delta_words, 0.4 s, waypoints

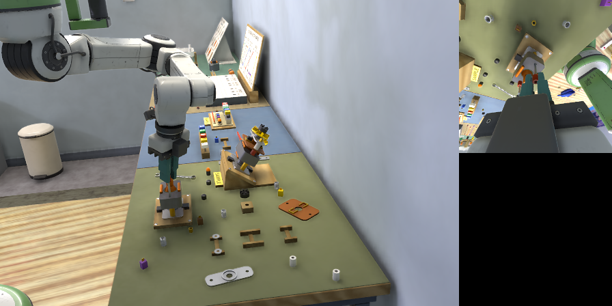R -184 472 960, -16 98 14, -62 1 -78, 13. Base. Camera 608, -2 40 92, 100 6 0

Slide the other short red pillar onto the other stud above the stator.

R down 29 cw 1 close 13 B500500500
